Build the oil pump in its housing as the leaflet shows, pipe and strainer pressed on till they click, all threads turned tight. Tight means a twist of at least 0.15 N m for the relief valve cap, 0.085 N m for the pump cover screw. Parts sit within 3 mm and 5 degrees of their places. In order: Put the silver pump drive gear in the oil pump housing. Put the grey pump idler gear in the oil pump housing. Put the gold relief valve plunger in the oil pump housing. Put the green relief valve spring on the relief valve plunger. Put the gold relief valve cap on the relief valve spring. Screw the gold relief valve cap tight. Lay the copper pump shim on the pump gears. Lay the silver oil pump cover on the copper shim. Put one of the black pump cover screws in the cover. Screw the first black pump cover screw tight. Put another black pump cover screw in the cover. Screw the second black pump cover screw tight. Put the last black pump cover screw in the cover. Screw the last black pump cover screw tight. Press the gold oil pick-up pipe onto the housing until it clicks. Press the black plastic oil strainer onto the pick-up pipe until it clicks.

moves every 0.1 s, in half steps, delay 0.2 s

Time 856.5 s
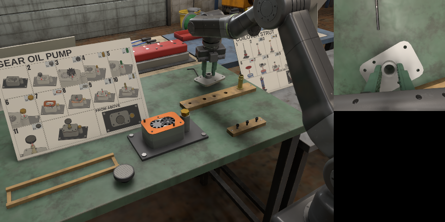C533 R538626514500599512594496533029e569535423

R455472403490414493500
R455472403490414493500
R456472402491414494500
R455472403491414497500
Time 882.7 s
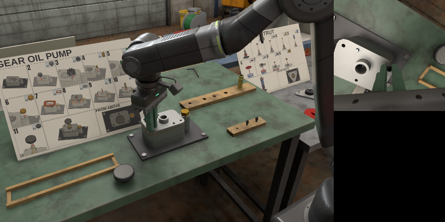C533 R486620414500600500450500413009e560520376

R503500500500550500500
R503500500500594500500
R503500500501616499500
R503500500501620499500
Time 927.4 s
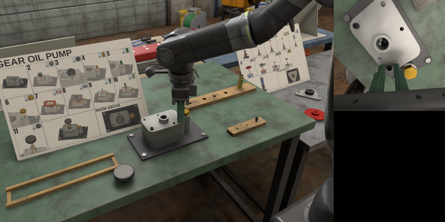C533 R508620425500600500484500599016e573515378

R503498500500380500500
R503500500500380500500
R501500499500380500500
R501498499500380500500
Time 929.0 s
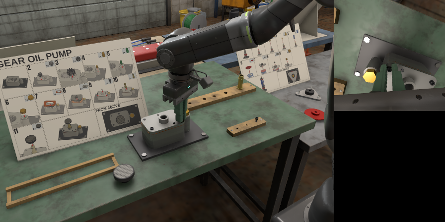C533 R508620425500600500437500422009e573515378

R503500500500616500500
R503500500500620500500
R503500500500620500500
R503500500500620500500
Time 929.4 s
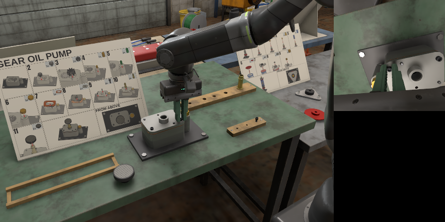C533 R508620425500600500401500489009e573515378

R503500500500620500500
R504500501500620500500
R504500501500620500500
R506500500500620500500
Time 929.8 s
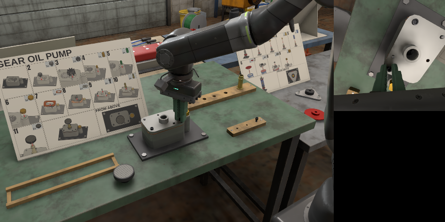C533 R508620425500600500422500562009e573515378

R506500500500620500500
R506500500500620500500
R504500499499620499500
R504500499499620499500
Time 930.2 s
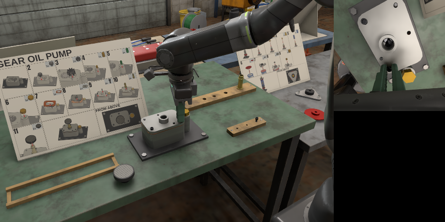C533 R508620425500600500511500599009e573515378

R504500499500620500500
R504500499500620500500
R504500499500618500500
R504500499500618500500
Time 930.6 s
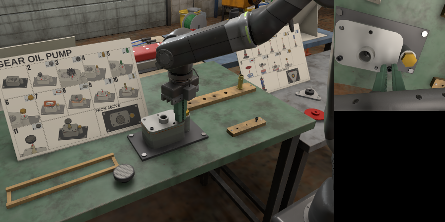C533 R508620425500600500584500554009e573515378

R504500499500620500500
R504500499500620500500
R503500497499620501500
R503500497499620501500
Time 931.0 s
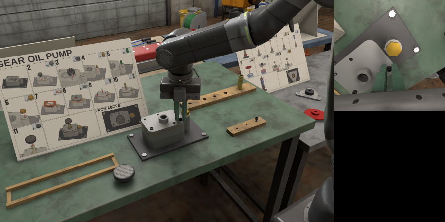C533 R508620425500600500595500469009e573515378

R503500497500620500500
R503500497500620500500
R503500497500620500500
R501500499500612500500
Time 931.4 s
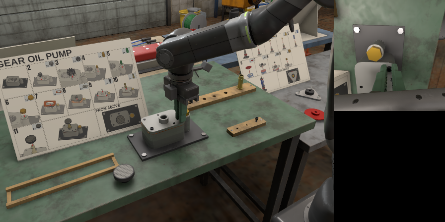C533 R508620425500600500536500407009e573515378

R501498499500570500500
R501498499500526500500
hold
hold
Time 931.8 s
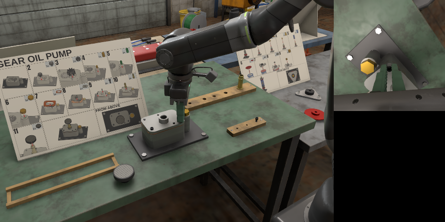C533 R508620425500600500482500402009e573515378

R501498499500500500510
R501498499500500500508
hold
R503500500
R503500500500492500500
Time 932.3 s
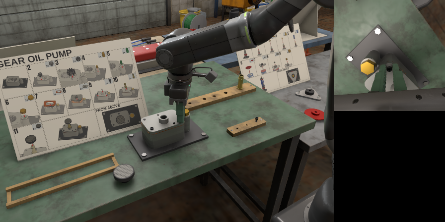C533 R508620425501600500482500402019e573515378

R503500500500450500500
R503498500500406500500
R503498500499384501500
R501498499499380501500
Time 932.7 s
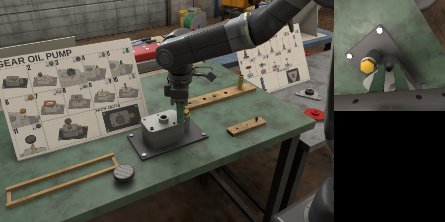C533 R508620425501600500507500400017e573515378

R501498499500380500500
R501498499500380500500
R503500500500380500500
R501500501500380500500
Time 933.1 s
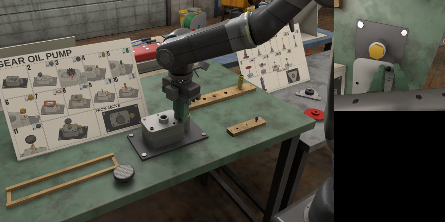C533 R508620425500600500582500443017e573515378

R501498501500380500500
R501498499500380500500
R501498499500380500500
R503498500500380500500
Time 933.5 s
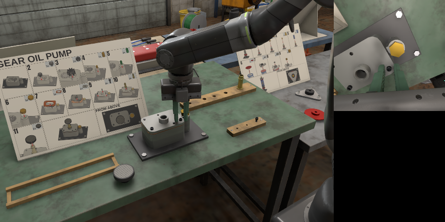C533 R508620425500600500596500528017e573515378

R503498500500382500500
R503500500500382500500
R501500499500380500500
R500498500500380500500
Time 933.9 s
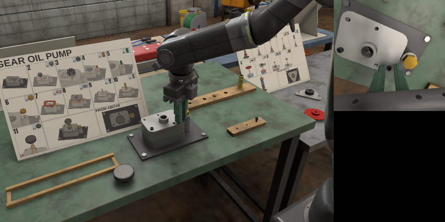C533 R508620425500600500539500592017e573515378

R500498500500380500500
R503500500500380500500
R503500500500380500500
R503498500500380500500
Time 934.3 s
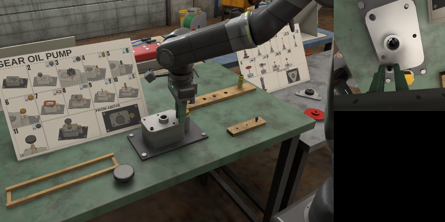C533 R508620425500600500453500588017e573515378

R501498499500380500500
R501498499500380500500
R503498500500380500500
R503498500500380500500
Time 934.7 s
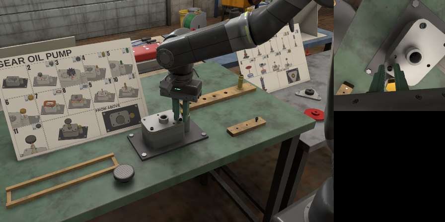C533 R508620425500600500404500529017e573515378

R503500500500380500500
R501500499500388500483
R501500499500430500500
hold
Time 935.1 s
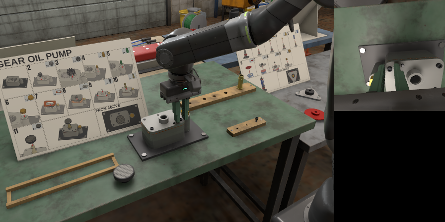C533 R508620425501600500417500444017e573515378

R503498500
hold
hold
R503498500500508500500
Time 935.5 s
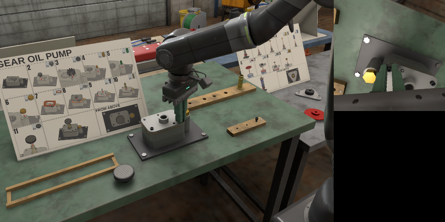C533 R508620425501600500438500421009e573515378

R503498500501548501500
R503498500501592501500
R503498500500614500500
R503498500500620500500
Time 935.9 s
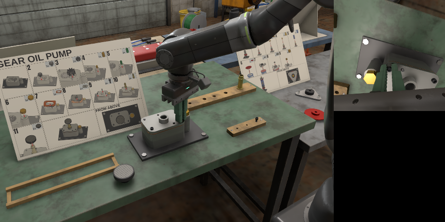C533 R508620425500600500421500439009e573515378

R503498500500620500500
R503498500500620500500
R503498500500620500500
R504498501500620500500
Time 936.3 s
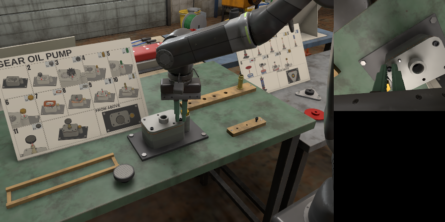C533 R508620425500600500402500522009e573515378

R504498501500620500500
R506498500500620500500
R506498500501620499500
R506498500501620499500
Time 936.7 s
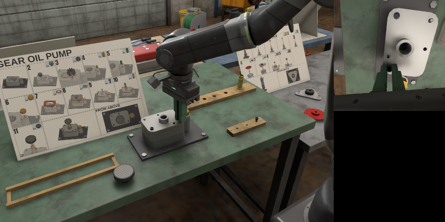C533 R508620425500600500456500590009e573515378

R504498499500620500500
R504498499500620500500
R504498499500620500500
R504498499500620500500
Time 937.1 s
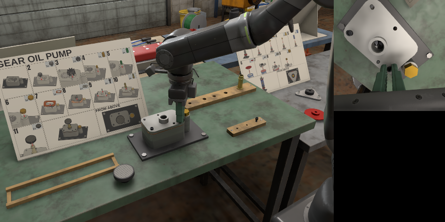C533 R508620425500600500532500595009e573515378

R503498500500620500500
R503498500500620500500
R503498500500620500500
R503498500501620501500
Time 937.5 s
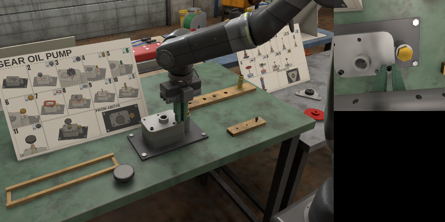C533 R508620425501600500597499524009e573515378

R503498500501622501500
R504498499500622500500
R504498499500620500500
R504498499500620500500
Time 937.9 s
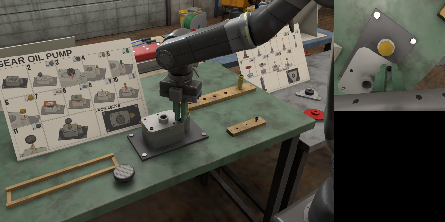C533 R508620425500600500586500449009e573515378

R504498499500620500500
R501498499500614500500
R501498499501572501500
R501498499501526501500
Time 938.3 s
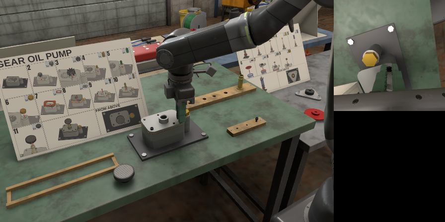C533 R508620425501600500504500400009e573515378

hold
hold
R501498499500500500510
R501498499500500500508
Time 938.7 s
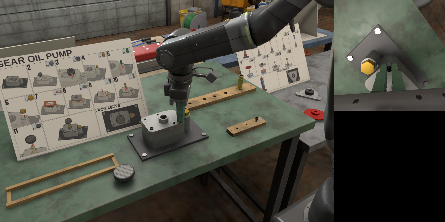C533 R508620425500600500482500402009e573515378

hold
hold
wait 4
R524478507500480500500
R551460513500456500510
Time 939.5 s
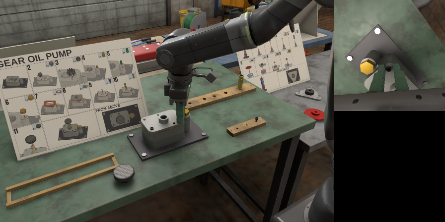C533 R508620425500600500482500402017e573515378

R578468520500436500500
R592488526499422499500
R598500528499414499500
R601506528500412500500
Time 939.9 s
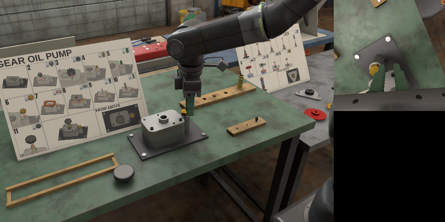C533 R520615428500600500518500402022e584512376

R601510526500412500500
R599510527500412500500
R599510527501412499500
R599512527501412499500
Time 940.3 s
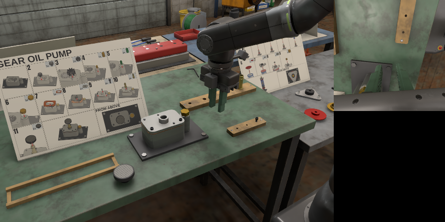C533 R541616434499600500574500433027e594510374

R599516527501412499500
R597522527500414497500
R578534523500430497500
R557542516501450499500
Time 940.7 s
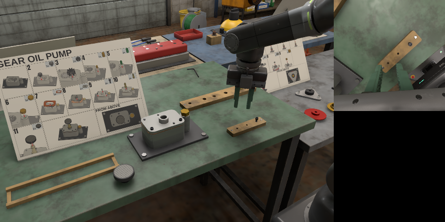C533 R562619440499600500600501492027e599509373

R530530510501472499500
hold
hold
hold
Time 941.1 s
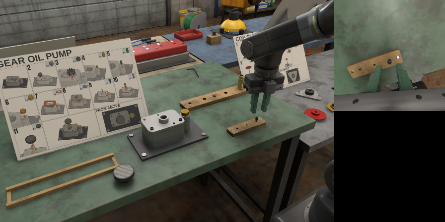C533 R572626443500600500597500523027e598509376

R501500499500500500500
hold
R500510500
R500528500
R500536500
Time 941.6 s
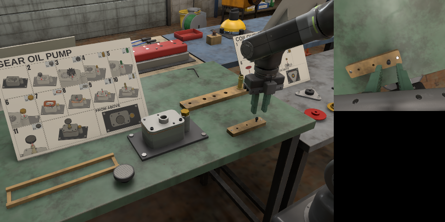C533 R572626443500600500597500523027e598509376

R500530500
R500520500
hold
hold
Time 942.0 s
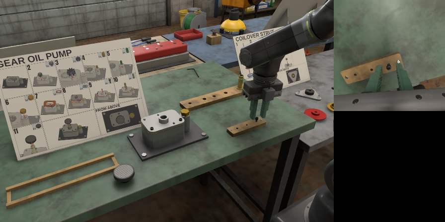C533 R572633443500600500597500523027e595510381

R501500499500500500473
hold
hold
R500498500
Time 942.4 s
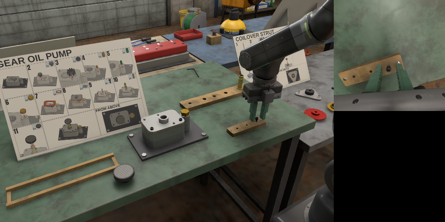C533 R572634443500600500597500523019e595510381

hold
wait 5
R499500499
hold
hold
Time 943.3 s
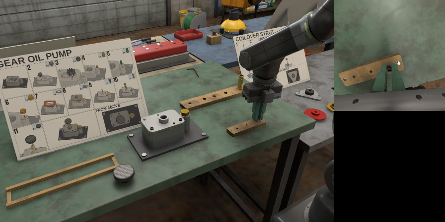C533 R572634443500600500597500523009e595510381

hold
R500476500
R496452499500496500500
R474442495501472501500
R450444494500444500500
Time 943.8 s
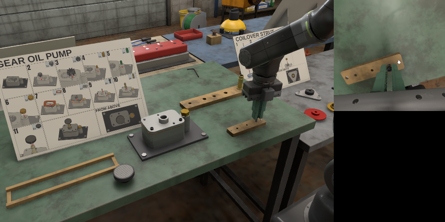C533 R572629443500600500597500524009e597510378

R435454492500426500500
R428466491499420501500
R426474490499416501500
R426478490499416501500
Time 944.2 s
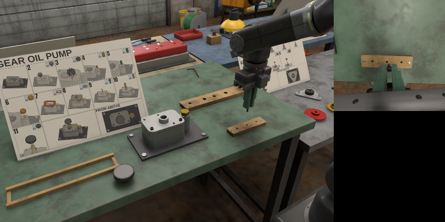C533 R559619442500600500573500568009e597509374

R426480490501416501500
R426480490501416501500
R426480490500416500500
R428482491499416501500
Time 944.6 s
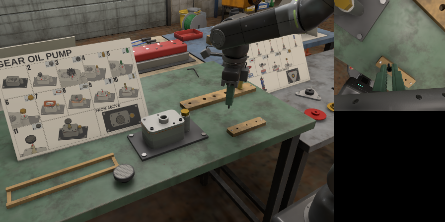C533 R543614440500600500519500598009e592510376

R428482491500416503500
R429480490500416503500
R426480490501416501500
R426482490501416501500
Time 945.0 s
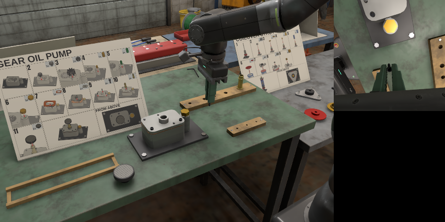C533 R527610438499600500457500590009e586511378

R428482491501416501500
R429482490500416503500
R428484491500416503500
R428488491501416501500
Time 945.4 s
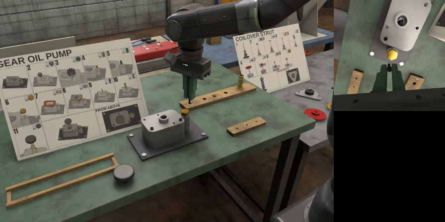C533 R513607436499600500416499555009e579513379

R428498491501416501500
R432510490501420501500
R446530492501436501500
R466544495501456501500
